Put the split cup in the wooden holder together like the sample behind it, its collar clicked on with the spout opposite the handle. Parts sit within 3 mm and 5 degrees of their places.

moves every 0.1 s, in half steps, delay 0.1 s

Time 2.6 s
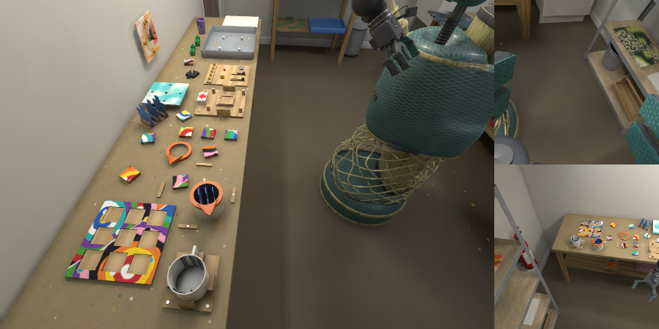C550 R626587426560560447437495423112e618540573

hold
B503500503
B510500511
B519500521
R496502498 B528501532
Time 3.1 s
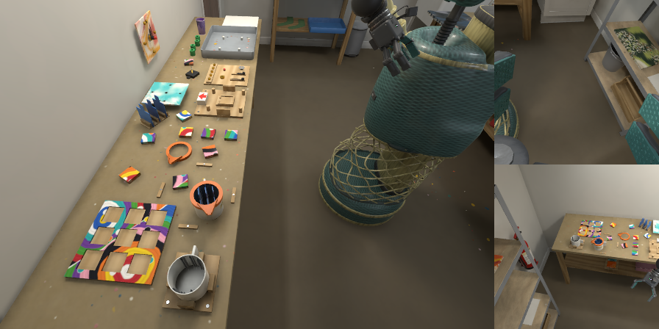C550 R624587424562560449439494421112e611540571

B536501542
B544502549
B551503557
R498502496 B557503563
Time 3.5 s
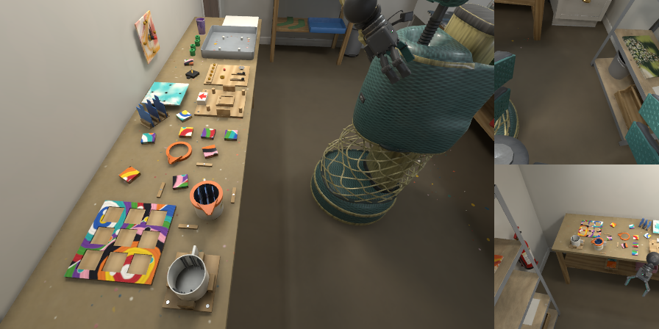C550 R618587413569560459452494412112e583540556

B562504567
B566504572
R501500498 B568505574
B568505576
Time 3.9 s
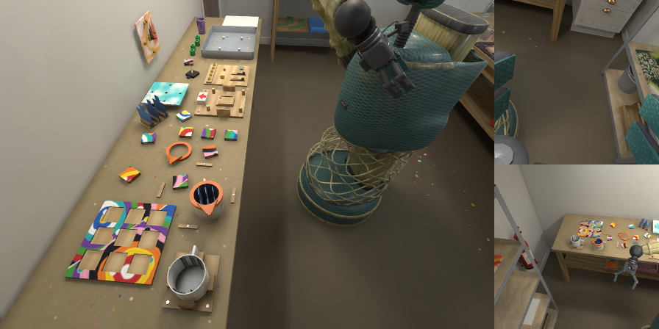C550 R609587392577560477476495403112e544540527

B567505573
B565505571
B561504567
B557504561
